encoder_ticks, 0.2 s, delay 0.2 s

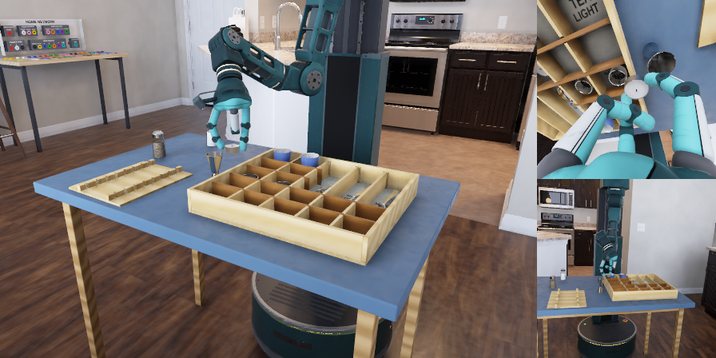R joints 28 7 112 38 -101 128, 409 -99 121, -4 4 -100, -78 -63 1, 42, tips 0 29 106, 34 19 153, -17 10 162. Torso joints 695. Base. Camera 1242 458 415, -81 -45 -36, -49 87 1
2371,2130,3320,2482,897,3502,42,0,29,106,34,19,153,-17,10,162,695,0,0,2048

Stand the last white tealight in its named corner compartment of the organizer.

2233,2269,3082,2440,1053,3536,39,0,29,106,32,18,153,-15,9,162,695,0,0,2048
